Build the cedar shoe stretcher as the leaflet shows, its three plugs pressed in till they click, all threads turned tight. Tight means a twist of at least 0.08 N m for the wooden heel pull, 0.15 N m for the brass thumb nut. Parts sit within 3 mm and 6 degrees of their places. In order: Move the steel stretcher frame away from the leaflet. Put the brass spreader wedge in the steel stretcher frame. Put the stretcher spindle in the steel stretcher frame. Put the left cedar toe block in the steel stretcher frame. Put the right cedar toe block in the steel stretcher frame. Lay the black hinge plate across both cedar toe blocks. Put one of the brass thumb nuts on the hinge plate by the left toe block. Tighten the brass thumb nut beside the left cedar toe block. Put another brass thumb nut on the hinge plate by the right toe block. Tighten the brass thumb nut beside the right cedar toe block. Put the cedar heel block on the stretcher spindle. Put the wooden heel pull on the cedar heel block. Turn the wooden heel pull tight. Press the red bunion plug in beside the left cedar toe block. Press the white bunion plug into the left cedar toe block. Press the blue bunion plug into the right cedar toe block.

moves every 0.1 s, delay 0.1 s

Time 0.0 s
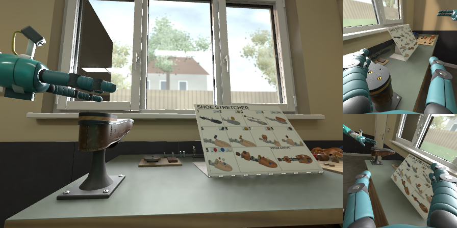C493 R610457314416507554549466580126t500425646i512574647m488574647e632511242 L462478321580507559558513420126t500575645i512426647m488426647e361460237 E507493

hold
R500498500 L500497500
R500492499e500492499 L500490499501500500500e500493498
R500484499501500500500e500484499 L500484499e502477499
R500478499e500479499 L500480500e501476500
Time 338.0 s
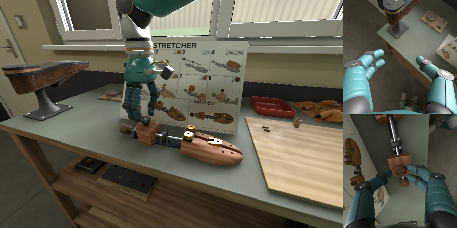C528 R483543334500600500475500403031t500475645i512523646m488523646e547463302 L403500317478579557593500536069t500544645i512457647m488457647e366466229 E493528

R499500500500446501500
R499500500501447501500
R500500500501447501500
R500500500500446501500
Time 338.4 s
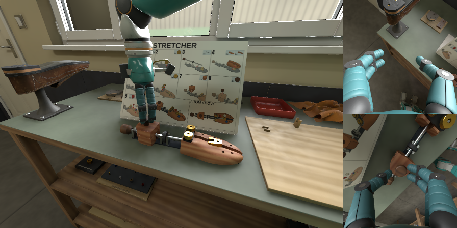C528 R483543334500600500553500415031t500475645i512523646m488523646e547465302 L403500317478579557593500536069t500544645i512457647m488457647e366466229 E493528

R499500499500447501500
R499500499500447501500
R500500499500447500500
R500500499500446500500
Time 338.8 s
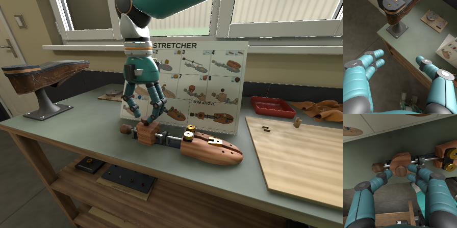C528 R483543334500600500598500479031t500475645i512523646m488523646e548467302 L403500317478579557593500536069t500544645i512457647m488457647e366466229 E493528

R500500499500447501500
R500500500500446501500
R500500500500446501500e501499500
R500500499500447501500
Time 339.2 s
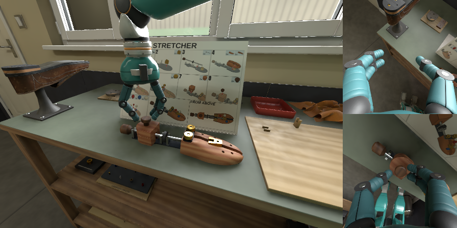C528 R483543334500600500582500557031t500475645i512523646m488523646e548468302 L403500317478579557593500536069t500544645i512457647m488457647e366466229 E493528

R501500499500447501500
R501500500500447501500
R501500500500447501500
R501500500500447501500
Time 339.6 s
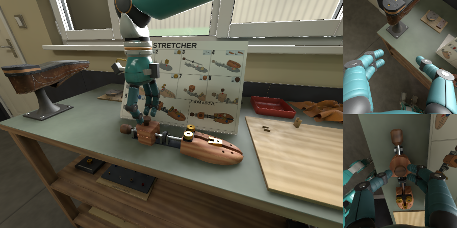C528 R483543333500600500517500599031t500475645i512523646m488523646e549469302 L403500317478579557593500536069t500544645i512457647m488457647e366466229 E493528

R501500500500446501500
R501500500500446500500
R501500500500447500500
R500500500500454501500
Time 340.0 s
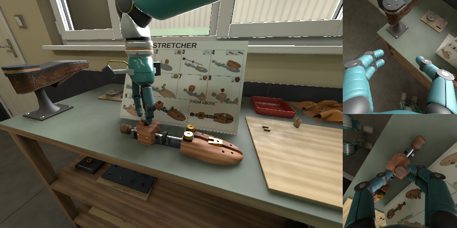C528 R483543333500600500440500580031t500475645i512523646m488523646e549470302 L403500317478579557593500536069t500544645i512457647m488457647e366466229 E493528

R500500500500473501500
hold
hold
R500504500
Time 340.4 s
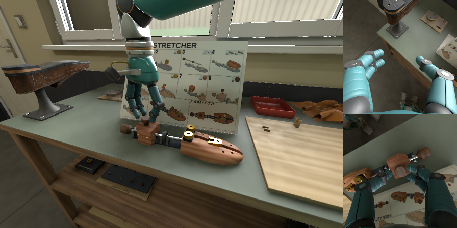C528 R483543333500600500423500563031t500475645i512523646m488523646e550470303 L403500317478579557593500536069t500544645i512457647m488457647e366466229 E493528

R500507500t500504500i500496500m500497500
Rt500505500m500496500
Rt500505500i500496500m500496500
Rt500505500i500496500m500496500
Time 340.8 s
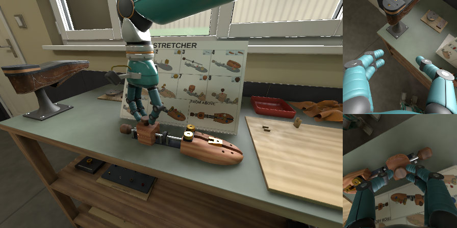C528 R483545333500600500423500564023t500479645i512520646m488520646e550471302 L403500317478579557593500536069t500544645i512457647m488457647e366466229 E493528

Rt500505500i500496500m500496500
Rt500499500i500496500m500496500
Rt500501500i500499500m500500501
Rt500507498i500496499m500497499
Rt500513495i500493497m500493497
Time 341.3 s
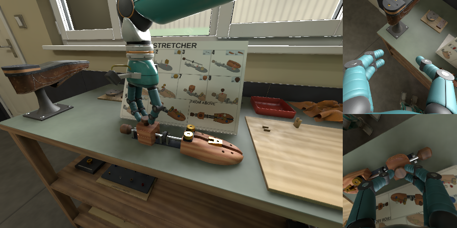C528 R483545333500600500423500564021t500480646i512518647m488518647e550471302 L403500317478579557593500536069t500544645i512457647m488457647e366466229 E493528

Rt500515494i500490496m500490496
R500501500500504500500
R500500500500522499500t500514495i500489497m500490497
R499500500500542499500
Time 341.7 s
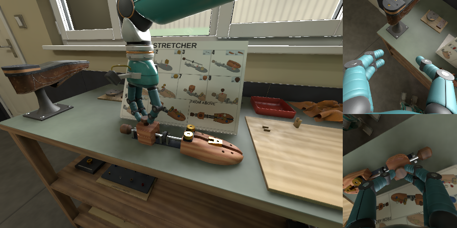C528 R483545333500600500427500569017t500483645i512517646m488517646e549471302 L403500317478579557593500536069t500544645i512457647m488457647e366466229 E493528

R499500500500552499500e498496499
R499501500500553499500
R499501500500553499500
R499501500500554500500
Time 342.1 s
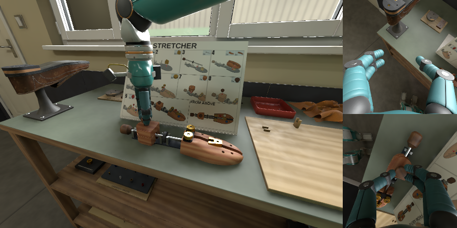C528 R483545333500600500495500600017t500483645i512517647m488517646e548470302 L403500317478579557593500536069t500544645i512457647m488457647e366466229 E493528

R499501501500554500500
R499501501500554499500
R499501501500554499500
R499501501500553499500
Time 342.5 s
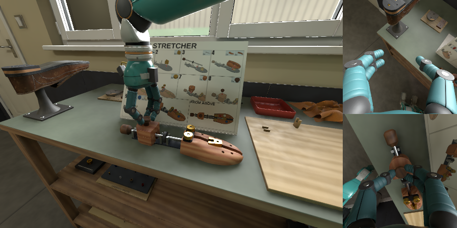C528 R483545333500600500569500572017t500483645i512517647m488517646e548469302 L403501317478579557593500536069t500544645i512457647m488457647e366466229 E493528

R500501501500553499500
R500501501500553499500
R500501501500553499500e498495500
R500501501500554499500
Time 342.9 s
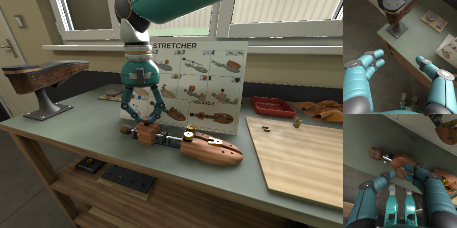C528 R483545334500600500600500500017t500483645i512517647m488517646e547468302 L403501317478579557593500536069t500544645i512457647m488457647e366466229 E493528

R500501501500553499500
R501501501500553500500
R501501501500553500500
R501501501500553499500
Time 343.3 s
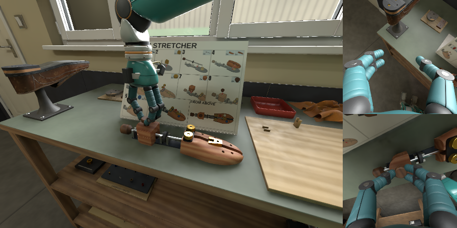C528 R483545334499600500569500428017t500483645i512517647m488517647e547467302 L403500317478579557593500536069t500544645i512457647m488457647e366466229 E493528

R501501501500553499500
R501501501500554499500
R501501501500554499500
R501501500500554499500
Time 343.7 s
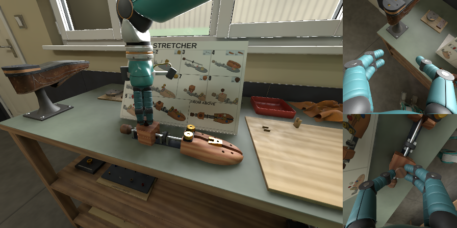C528 R483545334500600500496500400017t500483645i512517647m488517647e547465302 L403500317478579557593500536069t500544645i512457647m488457647e366466229 E493528

R501501500500553499500
R501501500500554499500
R501501500500553499500
R500501499500553499500e498493499
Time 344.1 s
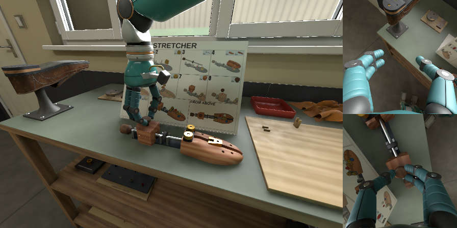C528 R483545334500600500425500434017t500483645i512517647m488517647e546464302 L403500317478579557593500536069t500544645i512457647m488457647e366466229 E493528

R500501499500553500500
R500501499500550500500
R500501500500531499500
R500501500500511499500
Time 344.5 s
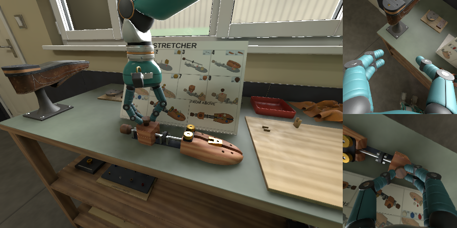C528 R484545334500600500400500502017t500483645i512517647m488517647e546461302 L403500317478579557593500536069t500544645i512457647m488457647e366466229 E493528

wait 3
Rt500513495i500489496m500489496
hold
Rt500509497i500492497m500492497
Rt500503499i500498499m500498499
Rt500499500i500501500m500501500
Rt500498500i500502500m500502500
Rt500497500i500503500m500503500
Rt500496500i500504500m500505500
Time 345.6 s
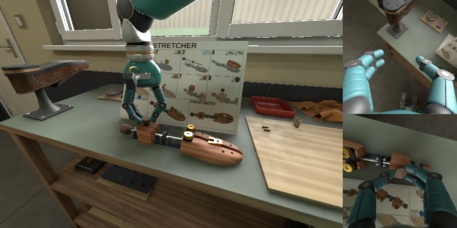C528 R484545334500600500400500506021t500481646i512519647m488519646e546461302 L403500317478579557593500536069t500544645i512457647m488457647e366466229 E493528

Rt500495500i500505500m500505500
Ri500503500m500503500
hold
hold
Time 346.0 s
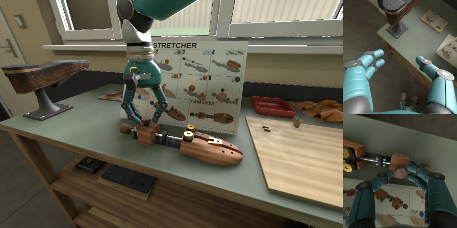C528 R484545334500600500400500506031t500475646i512524647m488523647e546461302 L403500317478579557593500536069t500544645i512457647m488457647e366466229 E493528

R499499500
R499496500
R500493500500495500500
R500495501500478501500
R500499501500460501500
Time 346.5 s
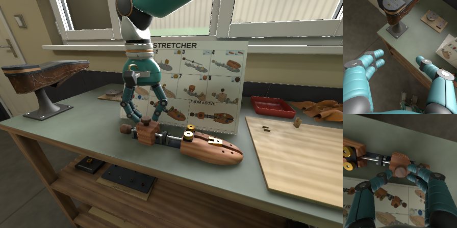C528 R484544334500600500400500503031t500475646i512524647m488523647e546460302 L403500317478579557593500536069t500544645i512457647m488457647e366466229 E493528

R500501501500452501500
R500500501500452501500
R500500501500451500500
R499500500500451500500
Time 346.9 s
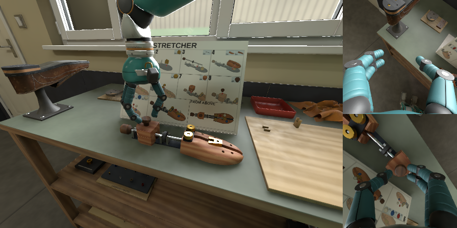C528 R484543334500600500425500434031t500475646i512524647m488523647e547463302 L403500317478579557593500536069t500544645i512457647m488457647e366466229 E493528

R499500500500451501500
R500501500500452501500
R499500500500452501500
R499500500500451501500
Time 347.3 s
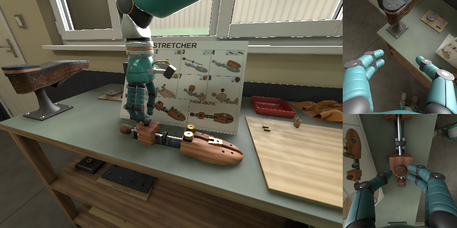C528 R483543334500600500489500401031t500475646i512524647m488523647e547465302 L403500317478579557593500536069t500544645i512457647m488457647e366466229 E493528

R499500500500451500500
R499500500500451500500
R499500499500451501500
R500500499500451501500
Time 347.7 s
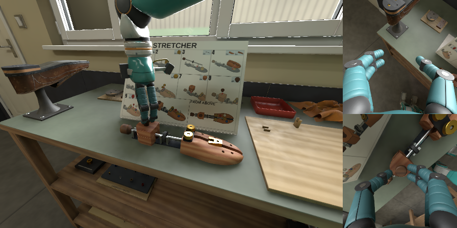C528 R483543334500600500559500419031t500475646i512524647m488523647e547467302 L403500317478579557593500536069t500544645i512457647m488457647e366466229 E493528

R500500500500451501500
R500501500500456501500e500500499
R500504499500474501500
R500506500500491500500
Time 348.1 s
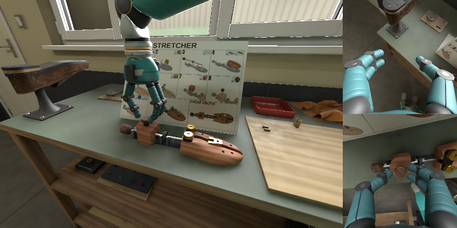C528 R483544334500600500596500473031t500475646i512524647m488523647e548467302 L403500317478579557593500536069t500544645i512457647m488457647e366465229 E493528

R500506500
hold
Rt500501500i500499500m500499500
Rt500506500i500495500m500495500
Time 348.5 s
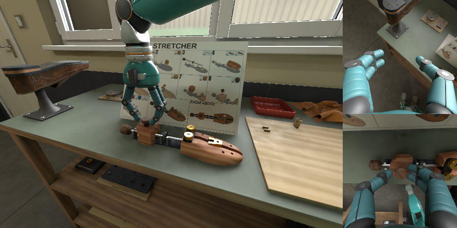C527 R481542333500600500597500476031t500475646i512524647m488523647e545465301 L401497316478579557593500536069t500544645i512457647m488457647e363463228 E493528

hold
Rt500506500i500495500m500495500
Rt500506500i500495500m500495500
Rt500501500i500495500m500500499
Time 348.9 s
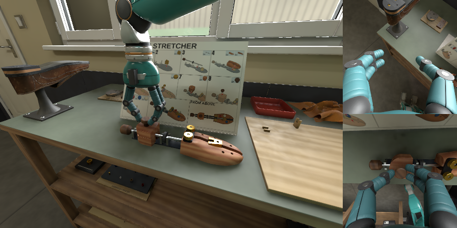C527 R481542333500600500597500476020t500481646i512518647m488519647e545465301 L401497316478579557593500536069t500544645i512457647m488457647e363463228 E493528

Rt500502500i500499500m500499500
Rt500507497i500496498m500494498
Rt500512495i500493497m500490497
Rm500491497
Ri500493498
R500500500500513500500m500491497
R500500500500532500500
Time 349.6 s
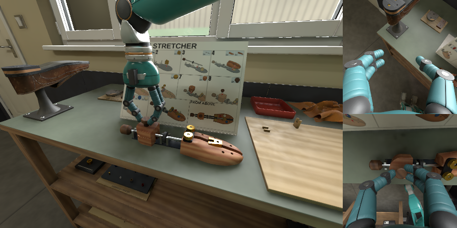C527 R481542333500600500596500474018t500483645i512517646m488519647e545465301 L401497316478579557593500536069t500544645i512457647m488457647e363463228 E493528

R500500500500544499500
R500500500500547499500
R500500500500547499500t500511496i500492497m500490497
R501500501500547499500t500513495i500491497m500489497
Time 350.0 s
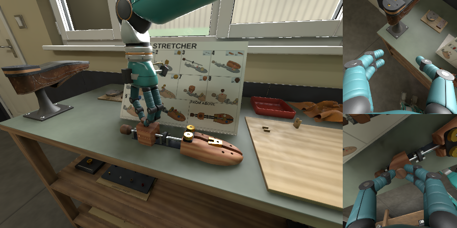C527 R481542333500600500568500426018t500483645i512517646m488519647e545464301 L401497316478579557593500536069t500544645i512457647m488457647e363463228 E493528

R501500501500548499500
R501500500500547499500t500514495i500490497m500488496
R500500500500547499500m500487496
R500501500500547499500
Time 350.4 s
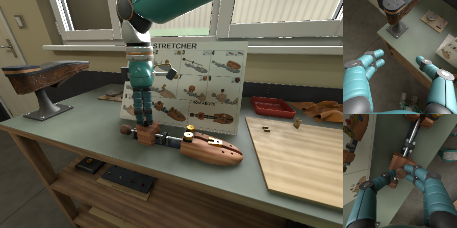C527 R481542333500600500494500400017t500484645i512517646m488519647e544463301 L401497316478579557593500536069t500544645i512457647m488457647e363463228 E493528

R500501500501547499500
R501501500501548500500
R500501500500548500500
R500501500500548499500e497493500
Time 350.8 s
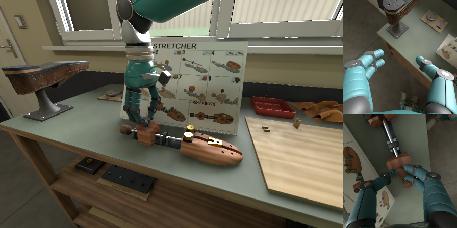C527 R481542333500600500430500429017t500483645i512516646m488519647e545462301 L401497316478579557593500536069t500544645i512457647m488457647e363463228 E493528

R500501500500536499500
R500501500500516500500
hold
hold
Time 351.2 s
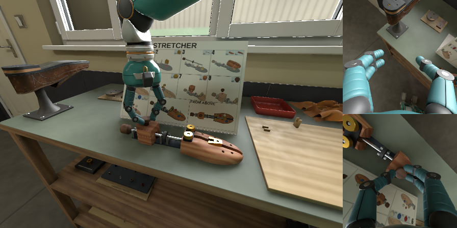C528 R484545334500600500407500462017t500483646i512516646m488518647e546463302 L403500317478579557593500536069t500544645i512457647m488457647e366466229 E493528

Rt500510496i500494498m500492497
Rt500503499i500498499m500497499
Rt500499500i500501500m500501500
Rt500498500i500502500m500502500
Rt500497500i500503500m500503500
Rt500495500i500504500m500505500
Rt500494500i500506500
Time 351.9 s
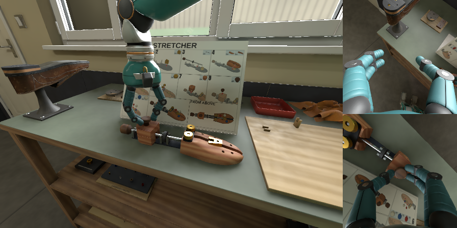C528 R484545334500600500407500462025t500479646i512520647m488522647e546463302 L403500317478579557593500536069t500544645i512457647m488457647e366466229 E493528

Rt500496500m500502500
Ri500503500
Ri500501500
R500499500
R500495500
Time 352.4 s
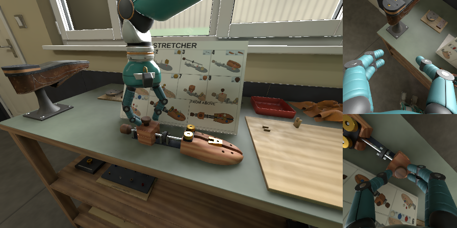C528 R484545334500600500407500462032t500475646i512524647m488524647e546463302 L403500317478579557593500536069t500544645i512457647m488457647e366466229 E493528

R500492500
hold
hold
hold
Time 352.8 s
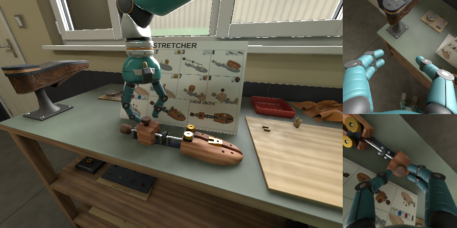C528 R484543334500600500407500462032t500475646i512524647m488524647e547461302 L403500317478579557593500536069t500544645i512457647m488457647e366466229 E493528

R500500500
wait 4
R500503500
R500505500
R500504499
R500502500
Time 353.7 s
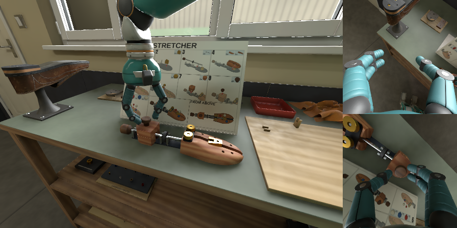C528 R484545334500600500407500462032t500475646i512524647m488524647e547462302 L403500317478579557593500536069t500544645i512457647m488457647e366466229 E493528

hold
R500500500
Rt500505500i500496500m500495500
Rt500506500i500495500m500494500
Rt500506500i500495500
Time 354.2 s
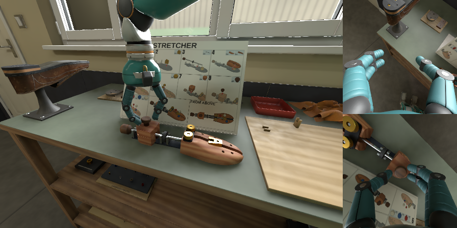C528 R484545334500600500407500462028t500477646i512522647m488522647e547462302 L403500317478579557593500536069t500544645i512457647m488457647e366466229 E493528

Rt500506500i500495500m500494500
Rt500506500i500495500m500494500
Rt500501500i500495500m500499500
Rt500511496i500493498m500492497
Rt500520490i500486494m500485493
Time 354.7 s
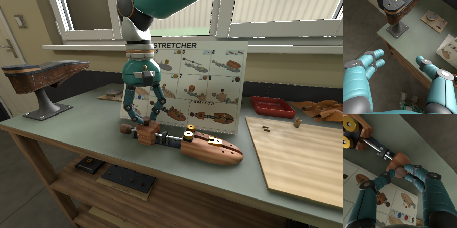C528 R484545334500600500407500462016t500483646i512517647m488516646e547462302 L403500317478579557593500536069t500544645i512457647m488457647e366466229 E493528

Rt500528485i500480491m500479491
R500501500
R500501500500503500500m500479491
R500501500500515500500t500526487
R500501500500525499500i500480491
R500501499500519499500
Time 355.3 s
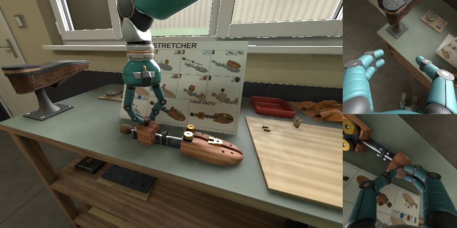C528 R484545334500600500403500476015t500484645i512516646m488516646e546462302 L403500317478579557593500536069t500544645i512457647m488457647e366466229 E493528

R500501500500508500500
Ri500482493
hold
hold
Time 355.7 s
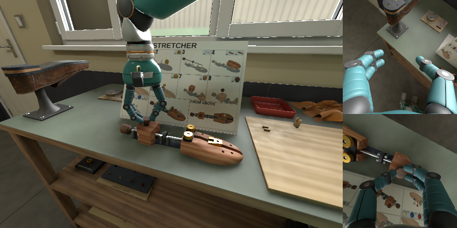C528 R484545334500600500401500487015t500484645i512515646m488517646e546462302 L403500317478579557593500536069t500544645i512457647m488457647e366466229 E493528

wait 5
Rt500516493i500489496m500486495
Rt500503499i500498499m500497499
Rt500499500i500501500m500501500
Rt500498500i500502500m500502500
Rt500497500i500503500m500503500
